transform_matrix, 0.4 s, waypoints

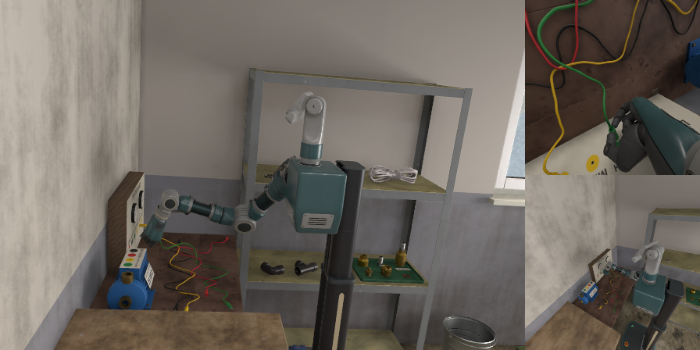R 636 -356 80, 58 -61 -54, -3 64 -77, 2, tips 18 35 106, 18 58 108, 7 45 62, -10 43 56, -22 42 51. Base. Camera 414 1512 851, -13 -96 -24, -99 11 8
matrix: -0.815 -0.033 0.578 0.636 -0.462 0.640 -0.614 -0.356 -0.350 -0.768 -0.537 0.080; gripper: 0.002; thumb: 0.018 0.035 0.106; index: 0.018 0.058 0.108; middle: 0.007 0.045 0.062; ring: -0.010 0.043 0.056; little: -0.022 0.042 0.051
base: 0.000 0.000 0.000

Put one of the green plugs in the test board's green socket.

matrix: -0.812 -0.038 0.583 0.639 -0.467 0.640 -0.610 -0.355 -0.350 -0.767 -0.537 0.080; gripper: 0.001; thumb: 0.019 0.041 0.104; index: 0.019 0.052 0.105; middle: 0.007 0.045 0.063; ring: -0.011 0.044 0.055
